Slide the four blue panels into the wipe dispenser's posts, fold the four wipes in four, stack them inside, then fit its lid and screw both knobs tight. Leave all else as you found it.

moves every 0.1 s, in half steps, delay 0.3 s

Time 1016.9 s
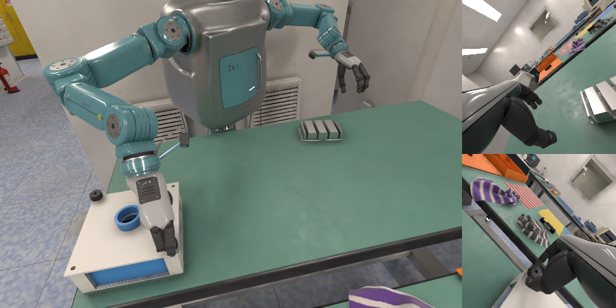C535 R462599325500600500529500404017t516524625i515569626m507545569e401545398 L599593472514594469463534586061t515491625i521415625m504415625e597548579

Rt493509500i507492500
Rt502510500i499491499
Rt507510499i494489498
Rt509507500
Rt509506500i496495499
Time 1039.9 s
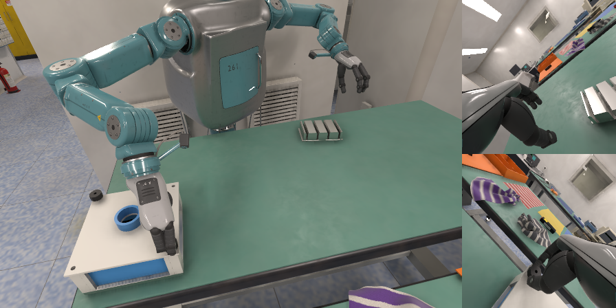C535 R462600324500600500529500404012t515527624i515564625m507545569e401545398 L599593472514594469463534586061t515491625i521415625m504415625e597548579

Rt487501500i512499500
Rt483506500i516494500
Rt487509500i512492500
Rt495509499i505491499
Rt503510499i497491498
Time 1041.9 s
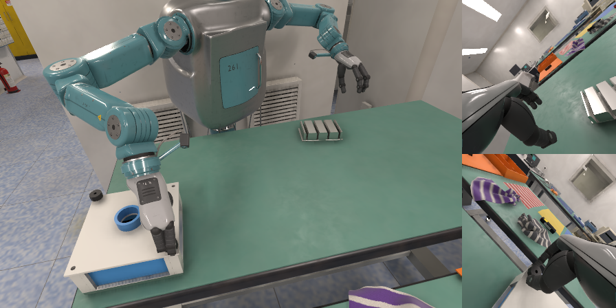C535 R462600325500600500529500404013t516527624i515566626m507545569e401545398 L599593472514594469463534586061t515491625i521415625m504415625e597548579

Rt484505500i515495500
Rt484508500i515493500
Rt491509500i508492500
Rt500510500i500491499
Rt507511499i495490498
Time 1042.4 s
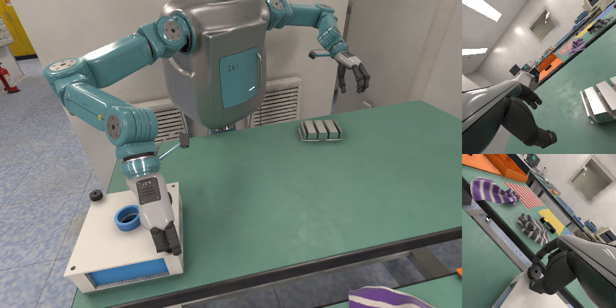C535 R462600325500600500529500404015t504526625i527566626m507545569e401545398 L599593472514594469463534586061t515491625i521415625m504415625e597548579

Rt508510499i494491498
Rt509506499i496495498
Ri496496498
Rt509505499i495496498
Rt510505499i495496498
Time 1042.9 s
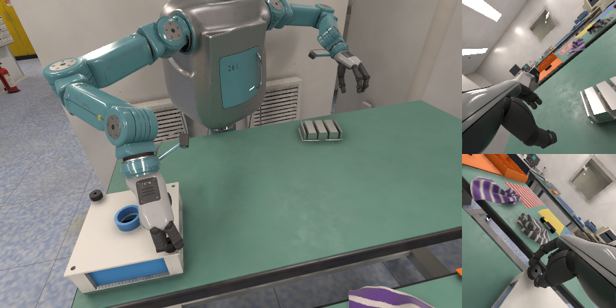C535 R462600325500600500529500404002t500534625i529557625m507545569e401545398 L599593472514594469463534586061t515491625i521415625m504415625e597548579

Rt510506499i494496498
Rt511506498
Rt510507498i495495498
Rt510508498i496494498
hold
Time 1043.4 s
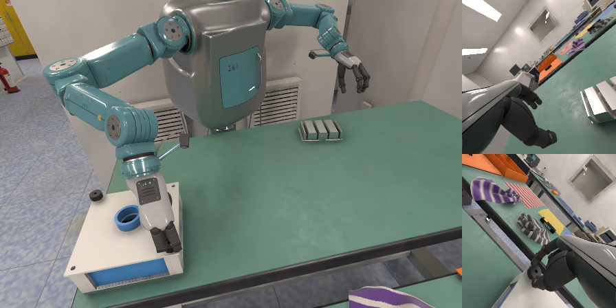C535 R462600325500600500529500404008t505530625i524561625m507545569e401545398 L599593472514594469463534586061t515491625i521415625m504415625e597548579

Rt502498500i499503500
Rt500496500i500506500
Rt498496500i502505500
Rt495499500i506501500
Rt490503500i509497500
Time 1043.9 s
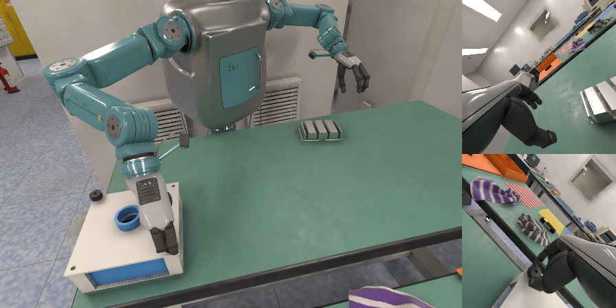C535 R462600325500600500529500404013t510527625i519565626m507545569e401545398 L599593472514594469463534586061t515491625i521415625m504415625e597548579

Rt489507500i511493500
Rt492508499i507493499
Rt499508499i501492499
Rt506509499i496491498
Rt508510499i494490498
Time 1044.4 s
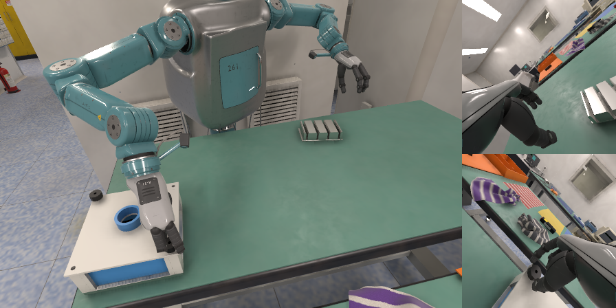C535 R462600325500600500529500404011t499528625i531564626m507545569e401545398 L599593472514594469463534586061t515491625i521415625m504415625e597548579

Rt509506500i496494498
hold
hold
Ri496496499
hold
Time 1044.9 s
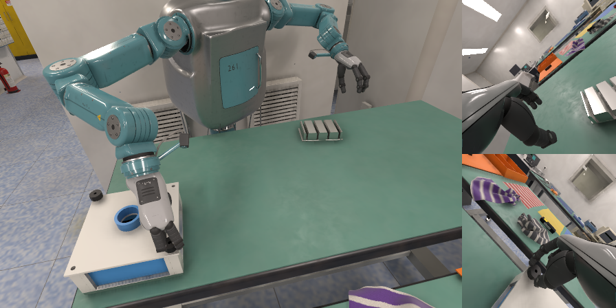C535 R462600325500600500529500404002t501533624i529557625m507545569e401545398 L599593472514594469463534586061t515491625i521415625m504415625e597548579

Rt508506499
Ri497495498
Rt508506499i497495498
hold
Rt505508499
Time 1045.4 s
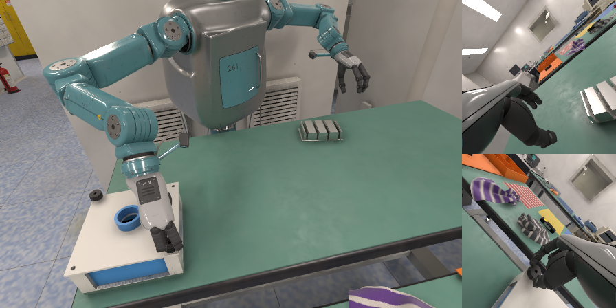C535 R462600325500600500529500404005t502532624i527559626m507545569e401545398 L599593472514594469463534586061t515491625i521415625m504415625e597548579

Rt501503500i500499499
Rt498498500i503504500
Rt499497500i503505500
Rt503495500i499506500
Rt508494500i493506500
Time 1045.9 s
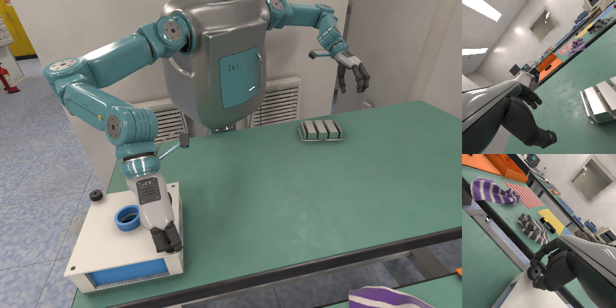C535 R462600325500600500529500404007t502531624i526560625m506545569e401545398 L599593472514594469463534586061t515491625i521415625m504415625e597548579

Rt512495500i489505500
Rt501500500i499500500
Rt500501500i499500500m500500501
Rt504499500i496502500m500499505
Rt507498500
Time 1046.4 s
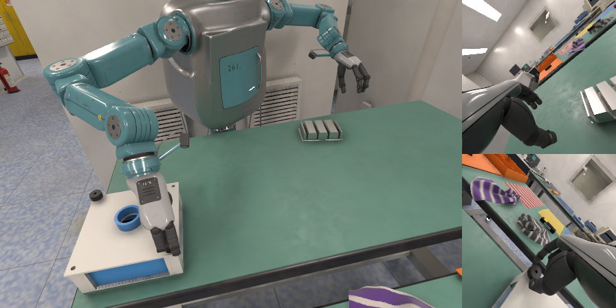C535 R462600325500600500529500404017t510524624i520569625m507545569e401545398 L599593472514594469463534586061t515491625i521415625m504415625e597548579

Rt506506500i494501500
Rt502506500i497497500
Ri499496500
Rt501500500i500495500
Ri500495500
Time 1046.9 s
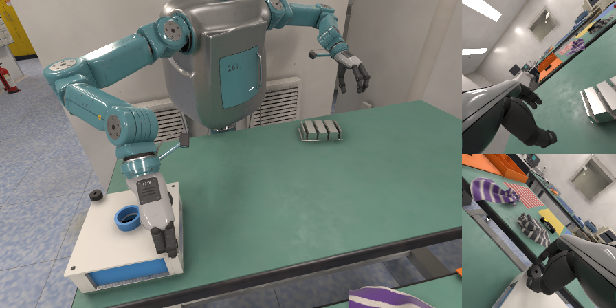C535 R462600325500600500529500404015t514526624i516570625m507544574e401545398 L599593472514594469463534586061t515491625i521415625m504415625e597548579

Rt500502500i500499500
Rt501507499i501496499m500500499
Rt501511497i501493498m500500497
hold
Rt501510497i501492498m500500497
Rm500500497
Rm500500497
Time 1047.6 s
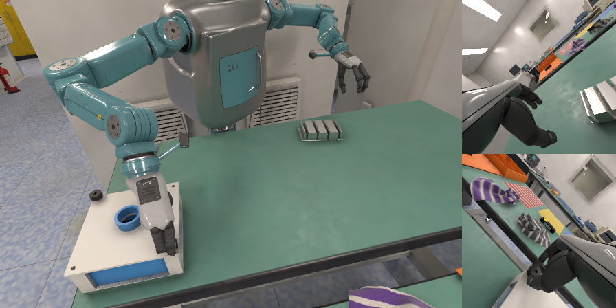C535 R462600325500600500529500404011t515528625i515566625m507544573e401545398 L599593472514594469463534586061t515491625i521415625m504415625e597548579

Rm500500497
hold
Rm500500497
hold
Rm500500497
hold
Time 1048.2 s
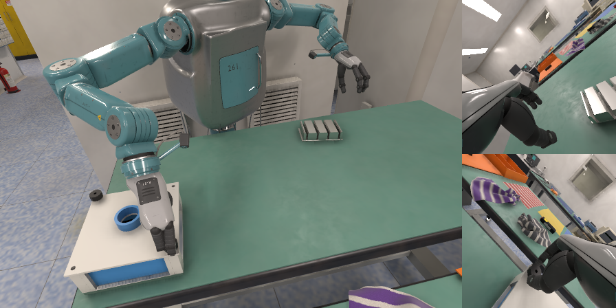C535 R462600325500600500529500404011t515528624i515565625m507544567e401545398 L599593472514594469463534586061t515491625i521415625m504415625e597548579

hold
Rt500509498m500501498
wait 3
Rt501507498i501493498m500500501
Rt500498500i500502500m500500502
Rt499495500i500505500m500500503
Rt495497500i505504500
Rt489500500i511500500m500499502
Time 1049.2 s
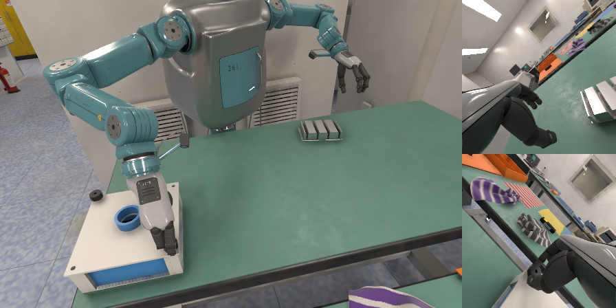C535 R462600325500600500529500404012t515528624i515565625m507545562e401545398 L599593472514594469463534586061t515491625i521415625m504415625e597548579

Rt485505500i514495500m500499502
Rt487508500i513493500m500500502
Rt494509500i506492500m500500502
Rt502510500i498491499
Rt508511499i494490498
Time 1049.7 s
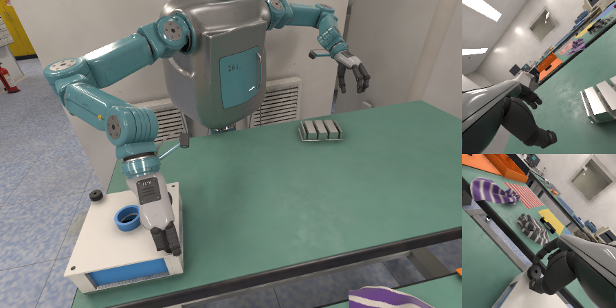C535 R462600325500600500529500404015t505526625i526568625m507544566e401545398 L599593472514594469463534586061t515491625i521415625m504415625e597548579

Rt509507500i494493498m500500501
Rt509506499
Ri496496498
Rt510506499i495496498
Rt511506499i494496498
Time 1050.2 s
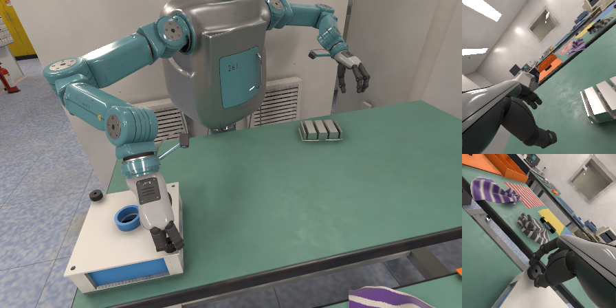C535 R462600325500600500529500404002t500534625i529558625m507544568e401545398 L599593472514594469463534586061t515491625i521415625m504415625e597548579

Rt512507498i493496498
Rt512508498i493495498
Rt512509497i494494498
Rt510510497i496493498
Rt505501499i497501500m500500501
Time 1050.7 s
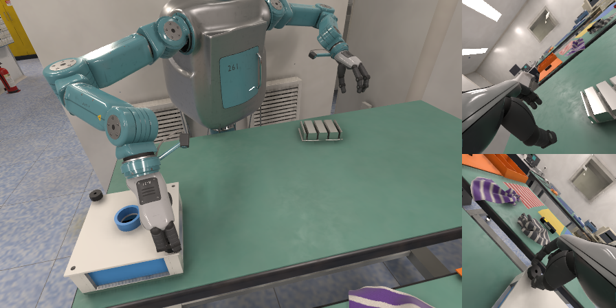C535 R462600325500600500529500404009t506529625i523562625m507544569e401545398 L599593472514594469463534586061t515491625i521415625m504415625e597548579

Rt503498500i498504500
Rt502496500i499505500
Rt499497500i501504500
Rt492499500i508501500
Rt485504500i514496500
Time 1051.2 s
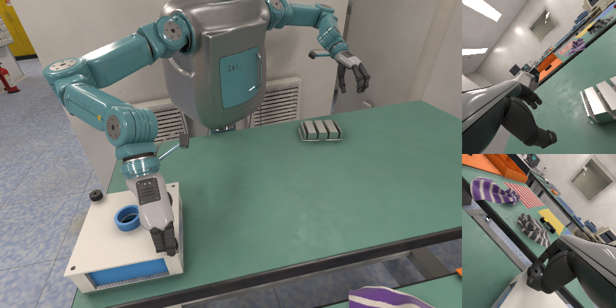C535 R462600325500600500529500404014t515526625i515566626m507544569e401545398 L599593472514594469463534586061t515491625i521415625m504415625e597548579

Rt484508500i516493500
Rt490509499i510492499
Rt499510499i502491499
Rt506510499i495490498
Rt508510499i494490498
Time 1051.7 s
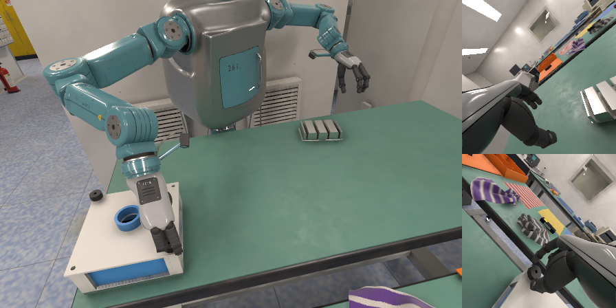C535 R462600325500600500529500404013t502527625i528566626m507544570e401545398 L599593472514594469463534586061t515491625i521415625m504415625e597548579

Rt508507500i495495499
Rt509506500
Rt510505499i495496498
Rt510505499i494497498
Rt511506498i493496497
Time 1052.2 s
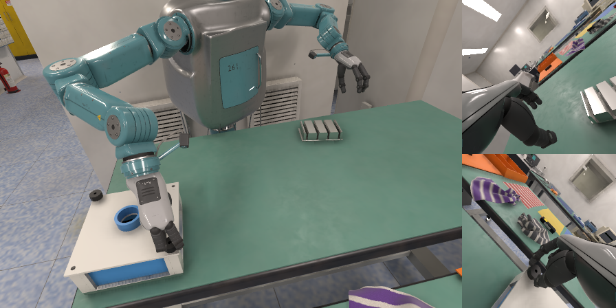C535 R462600325500600500529500404002t500534624i529558625m507544570e401545398 L599593472514594469463534586061t515491625i521415625m504415625e597548579

Rt512507498i493496498
Rt512508498i493494498
R500500500t511509498
Rt509510498
Rt504499500i498502500
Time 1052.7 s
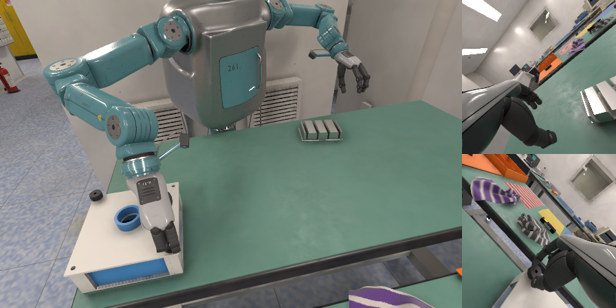C535 R462600325500600500529500404009t507529625i521563625m507544570e401545398 L599593472514594469463534586061t515491625i521415625m504415625e597548579

Rt503496499i499505499
Rt501496499
Rt494498500i505503500
Rt487502500i512499500
Rt483507500i516494500
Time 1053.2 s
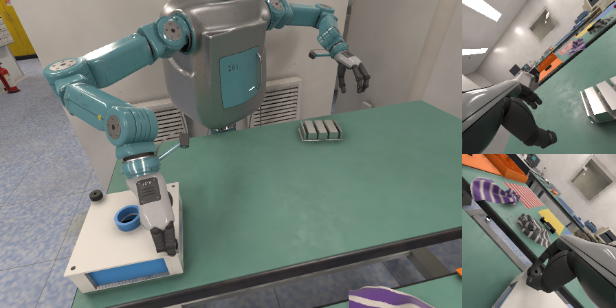C535 R462600325500600500529500404014t516526625i515567626m507544570e401545398 L599593472514594469463534586061t515491625i521415625m504415625e597548579

Rt487509500i512491500
Rt495509500i505491500
Rt503510499i497491499
Rt508511499i494490498
Rt509507499i495493498
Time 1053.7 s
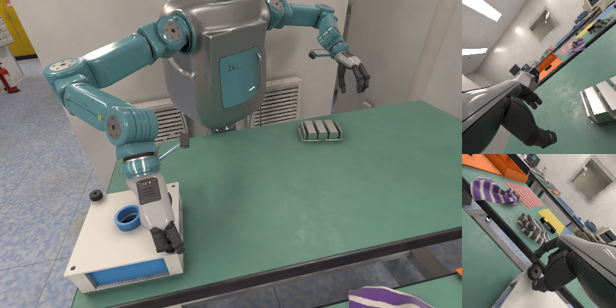C535 R462600325500600500529500404010t499529625i531565625m507544570e401545398 L599593472514594469463534586061t515491625i521415625m504415625e597548579

Rt509506500i496495499
Rt510505499i496496498
Rt511506499i495497498
Rt512506498i494497497
Rt512506498i493496498
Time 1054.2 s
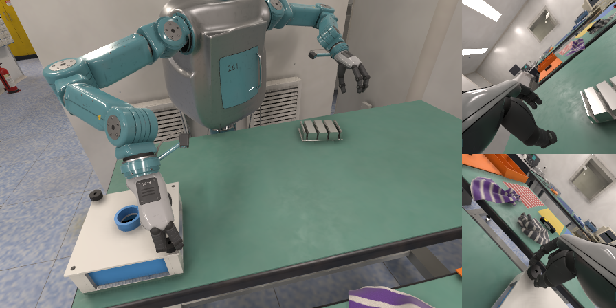C535 R462600325500600500529500404003t500533625i528558625m507544570e401545398 L599593472514594469463534586061t515491625i521415625m504415625e597548579

Rt512508498i493495498
Rt512509498i494494498
hold
Rt506500499i497502500
Rt505497499i498504500
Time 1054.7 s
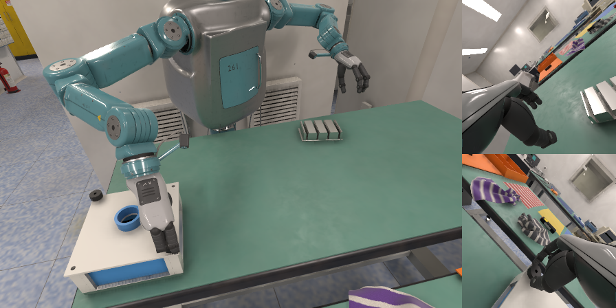C535 R462600325500600500529500404010t508529625i520563625m507544570e401545398 L599593472514594469463534586061t515491625i521415625m504415625e597548579

Rt504496499i499505500
Rt498497500i502504500
Rt490500500i509501500
Rt484505500i515496500
Rt484508500i515492500
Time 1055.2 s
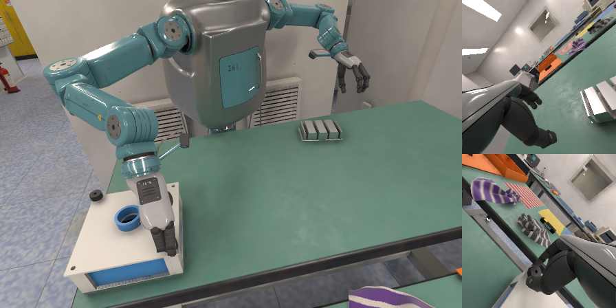C535 R462600325500600500529500404015t516525624i515568625m507544570e401545398 L599593472514594469463534586061t515491625i521415625m504415625e597548580

Rt491509500i508491500
Rt500510500i500491499
Rt507511500i495490498
Rt508510499i494491497
Rt509506500i496495499
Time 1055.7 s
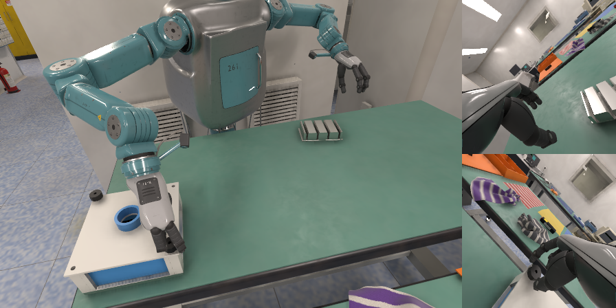C535 R462600325500600500529500404008t498530624i532563626m507544570e401545398 L599593472514594469463534586061t515491625i521415625m504415625e597548579

Rt509505499i495496498
Rt510505499i495496498
Rt511505499i494497498
Rt513505499i494497498
Rt514506498i493496498
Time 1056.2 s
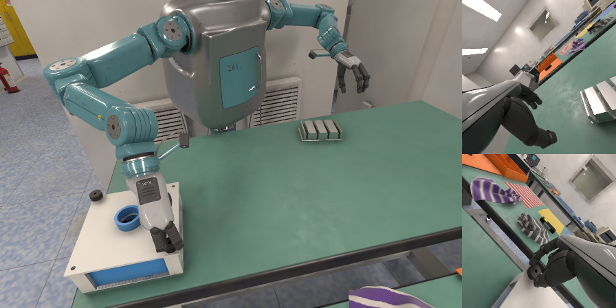C535 R462600325500600500529500404002t501533625i528558625m507544570e401545398 L599593472514594469463534586061t515491625i521415625m504415625e597548579

R500500500t514507498i493495498
Rt514508498
Ri497493498
Rt508506499i498496499
Rt507500500i498502500
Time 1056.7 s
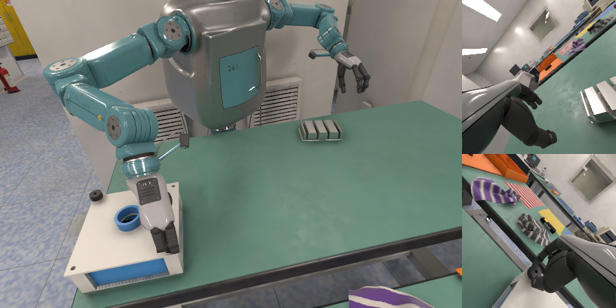C535 R462600325500600500529500404009t506529624i519563625m507544570e401545398 L599593472514594469463534586061t515491625i521415625m504415625e597548579

Rt506496500i498506500
hold
hold
Rt500499500i501501500
Rt499499500
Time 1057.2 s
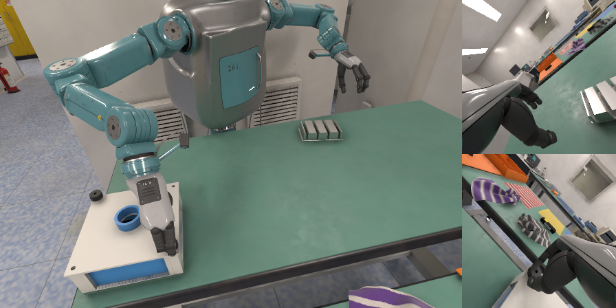C535 R462600325500600500529500404014t514526625i515567626m507544570e401545398 L599593472514594469463534586061t515491625i521415625m504415625e597548579

Rt499500500i499500500
Ri499500500m500500502
Ri500501500m499499504
Ri501500500
R500500500500498500500t500495500i501505500m500500502
R500500500500494500500t500489500i500509500m500500502
R500498500500488500500t500490500i500509500
R500498500500482500500m500500501
